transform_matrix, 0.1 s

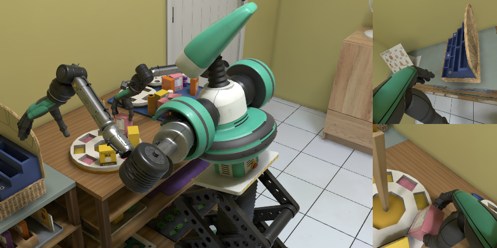R 523 22 873, -10 13 -99, 99 7 -9, 56, tips 14 11 124, 24 82 125, 6 82 125, -10 43 56, -22 42 51. L 360 490 1087, -1 0 -100, -81 -59 1, 96, tips 15 12 123, 21 -106 124, 4 -106 125, -13 -107 122, -28 -104 102. Base. Camera -585 1079 1753, 51 -69 -52, -80 -60 2
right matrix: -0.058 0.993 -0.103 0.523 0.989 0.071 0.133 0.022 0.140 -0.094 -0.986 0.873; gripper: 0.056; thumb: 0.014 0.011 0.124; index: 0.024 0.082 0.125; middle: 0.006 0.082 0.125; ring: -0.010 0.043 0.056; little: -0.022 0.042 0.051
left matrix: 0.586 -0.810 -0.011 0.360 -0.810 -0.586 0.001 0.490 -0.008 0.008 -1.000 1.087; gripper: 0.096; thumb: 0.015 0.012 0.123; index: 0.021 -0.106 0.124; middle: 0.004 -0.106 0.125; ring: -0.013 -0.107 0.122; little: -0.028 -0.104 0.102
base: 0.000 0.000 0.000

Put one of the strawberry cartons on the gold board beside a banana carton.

right matrix: -0.057 0.993 -0.102 0.525 0.989 0.070 0.133 0.020 0.139 -0.093 -0.986 0.870; gripper: 0.041; thumb: 0.015 0.029 0.122; index: 0.023 0.073 0.125; middle: 0.006 0.074 0.124; ring: -0.010 0.042 0.056
left matrix: 0.586 -0.810 -0.011 0.359 -0.810 -0.586 0.001 0.490 -0.007 0.008 -1.000 1.087
